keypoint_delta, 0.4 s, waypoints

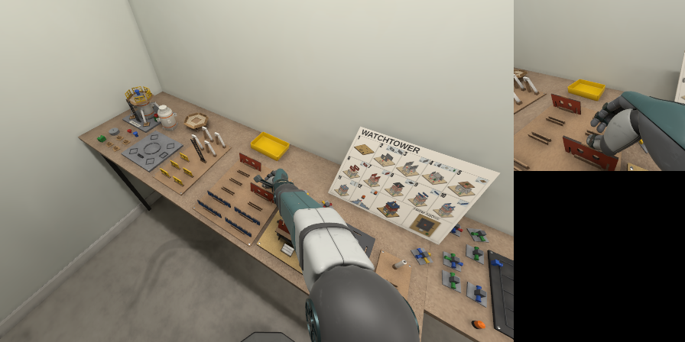R 38 628 467, -48 81 33, 56 0 83, 14, tips 15 32 124, 24 61 125, 6 62 125. Base. Head 91 50. Camera 732, 0 77 64, 100 0 0

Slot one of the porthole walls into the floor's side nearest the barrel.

R501500500502500500502500500t500499500i500500500m500500500 B503500509 E499500
